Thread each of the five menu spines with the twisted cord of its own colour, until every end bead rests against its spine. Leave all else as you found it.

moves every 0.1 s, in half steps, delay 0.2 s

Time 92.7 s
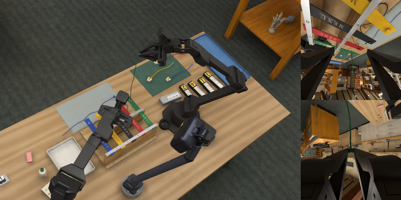C554 R532778503410543506491495401011 L518846466521584551409497541066

R501580497500500491500
R501558497501498493500
R500542496500498496500
R498532497500498496500
R497528499
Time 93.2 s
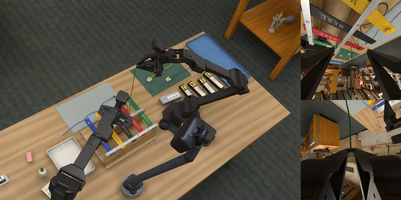C554 R532796503414551505491495401011 L518846466521584551409497541066

R496528497500500496500
R495528498500500496500
R495524498500500496500
R495518498
R496508497
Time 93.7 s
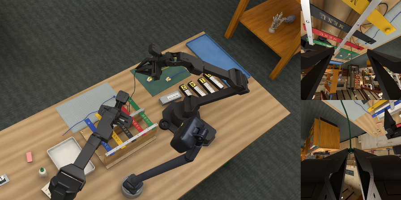C554 R531803503416555505491495401011 L518846466521584551409497541066

hold
hold
hold
hold
hold
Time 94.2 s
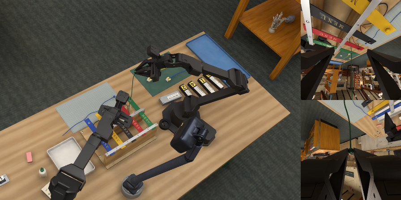C554 R531806503417556505491495401011 L518846466521584551409497541066

hold
hold
R494502494500496500500
R491510489500494500500
R483522473501488497500
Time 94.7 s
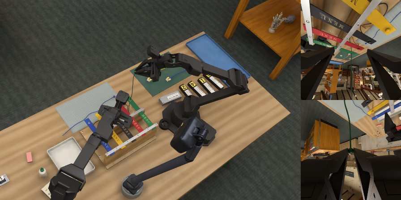C554 R531806503417556505491495401011 L518846466521584551409497541066

R475528459500482496500
R471536448501478493500
R472540447501480493500
R478548462502486492500
R486552476501492490500
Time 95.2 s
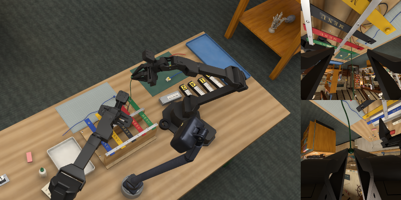C554 R528811497419559498499495400011 L518846466521584551409497541066

R491556492501498490500
R494558501500500491500
R498558508500504491500
R502558515500506491500
R506560527501510490500
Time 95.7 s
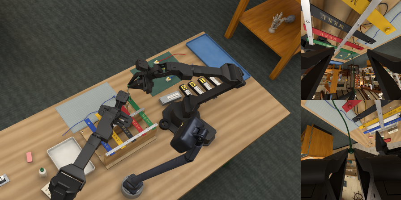C554 R525822494424565495503496400011 L518846466521584551409497541066

R509564532500512491500
R512572537500514491500
R513580539500514491500
R512584537501514493500
R510584531499512494500
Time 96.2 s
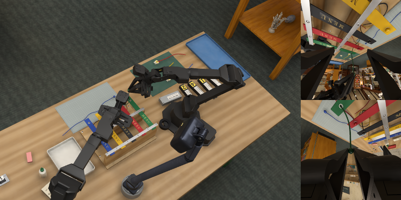C554 R527837498430571500497497400011 L518846466521584551409497541066

R508576518
R505564509499504498500
R504546503
R502528499
R500514500
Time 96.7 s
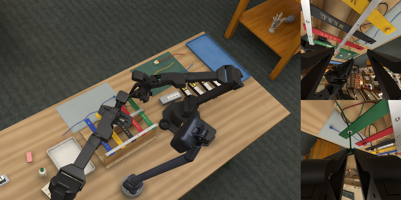C554 R530853502433575503491496400011 L518846466521584551409497541066

hold
hold
hold
hold
hold
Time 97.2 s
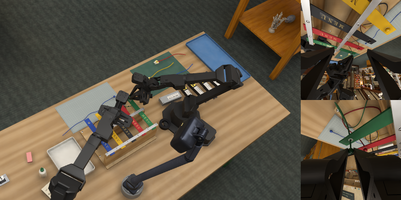C554 R530856503434575503491497400011 L518846466521584551409497541066

hold
hold
hold
hold
hold
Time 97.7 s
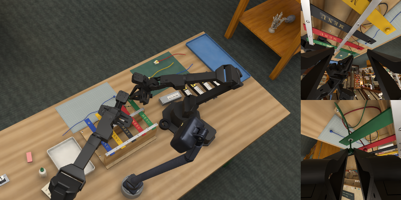C554 R530856503434575503491497400011 L518846466521584551409497541066

hold
R499502498
R501508497
R503514496
R503514494
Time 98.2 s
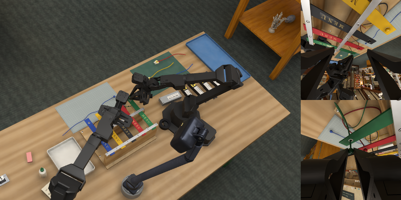C554 R530856503434575503491497400011 L518846466521584551409497541066

R503512494
R501508493
R500504496
R498502497499498503514
hold
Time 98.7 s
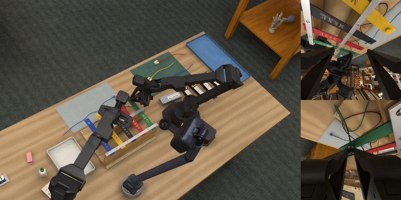C554 R531860502434575504491497401011 L518846466521584551409497541066

hold
R497498499501500502500
hold
hold
hold
